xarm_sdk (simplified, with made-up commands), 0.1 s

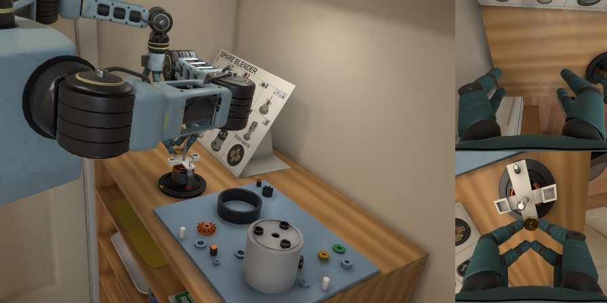R 490 41 96, 0 -1 -100, -86 51 0, 20, tips 19 -18 131, 19 18 131, -19 6 127, -19 -8 127. L 584 234 160, 0 -1 -100, -31 -95 1, 91, tips 18 53 131, 19 -54 131, -19 -53 131, -19 53 131. Base. Camera -208 -672 577, 71 55 -44, 65 -75 10
right.set_servo_cartesian([489.5, 41.0, 95.6, -179.9, -0.4, -120.7])
right.set_gripper_position(152)
right.move_thumb(18.6, -18.0, 130.8)
right.move_index(18.6, 18.1, 131.0)
right.move_middle(-18.6, 6.3, 127.4)
right.move_ring(-18.6, -8.3, 127.5)
left.set_servo_cartesian([584.4, 234.5, 160.0, 179.7, 0.1, -18.0])
left.set_gripper_position(691)
left.move_thumb(18.3, 53.3, 131.1)
left.move_index(18.6, -53.6, 131.5)
left.move_middle(-18.6, -53.0, 131.2)
left.move_ring(-18.6, 53.2, 131.2)
base.move(0.0, 0.0, 0.0)

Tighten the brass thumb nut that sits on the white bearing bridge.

right.set_servo_cartesian([481.6, 44.6, 97.0, -180.4, -0.2, -95.7])
right.set_gripper_position(183)
right.move_thumb(18.6, -20.3, 130.6)
right.move_index(18.6, 20.0, 130.8)
right.move_middle(-18.6, 9.0, 127.3)
right.move_ring(-18.6, -10.4, 127.3)
left.set_servo_cartesian([584.3, 234.4, 160.1, 179.7, 0.1, -18.0])
left.set_gripper_position(692)
left.move_index(18.6, -53.6, 131.4)
left.move_middle(-18.6, -52.7, 131.6)
left.move_ring(-18.6, 52.9, 131.5)
base.move(0.1, 0.0, 0.0)
